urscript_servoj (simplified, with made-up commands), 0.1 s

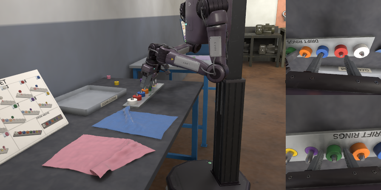R joints -21 36 -29 124 1 -78 65, 342 -193 830, 32 -13 -94, 38 93 0, 53. L joints -7 6 -33 117 -25 -88 26, 379 -10 900, 29 -18 -94, 53 85 0, 58. Torso joints 804. Base. Camera 517 1521 1280, -8 -96 -28, -100 9 -3
right: servoj([-0.3646, 0.6309, -0.5036, 2.1630, 0.0119, -1.3552, 1.1311])
right: rq_move(132)
left: servoj([-0.1196, 0.1033, -0.5774, 2.0506, -0.4284, -1.5434, 0.4609])
left: rq_move(122)
set_torso([0.804])
set_base([0.000, 0.000, 0.0000])

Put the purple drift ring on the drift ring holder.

right: servoj([-0.3826, 0.6172, -0.4720, 2.1960, 0.0008, -1.3814, 1.1135])
set_base([0.000, 0.000, 0.0002])
